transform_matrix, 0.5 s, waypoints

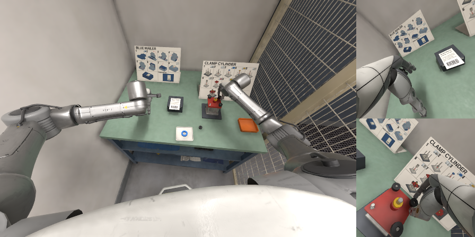R 705 -415 141, -1 1 -100, 100 -5 -1, 15, tips 15 30 134, 18 74 136, 7 47 72, -10 44 64. L 642 81 209, 0 0 -100, -100 0 0, 104, tips 9 10 133, 25 -112 135, 6 -113 135, -11 -113 131. Base. Camera 127 -13 755, 57 -9 -82, -16 -99 0
right matrix: 0.054 0.998 -0.013 0.705 0.999 -0.053 0.012 -0.415 0.011 -0.014 -1.000 0.141; gripper: 0.015; thumb: 0.015 0.030 0.134; index: 0.018 0.074 0.136; middle: 0.007 0.047 0.072; ring: -0.010 0.044 0.064
left matrix: 0.000 -1.000 -0.002 0.642 -1.000 0.000 0.002 0.081 -0.002 0.002 -1.000 0.209; gripper: 0.104; thumb: 0.009 0.010 0.133; index: 0.025 -0.112 0.135; middle: 0.006 -0.113 0.135; ring: -0.011 -0.113 0.131
base: 0.000 0.000 0.000

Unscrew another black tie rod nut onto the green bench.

right matrix: 0.888 0.460 0.004 0.707 0.460 -0.888 0.002 -0.414 0.005 0.000 -1.000 0.142; gripper: 0.008; thumb: 0.016 0.034 0.134; index: 0.017 0.068 0.136; middle: 0.007 0.047 0.080; ring: -0.010 0.044 0.072
left matrix: 0.000 -1.000 -0.003 0.643 -1.000 0.000 0.000 0.082 0.000 0.003 -1.000 0.209
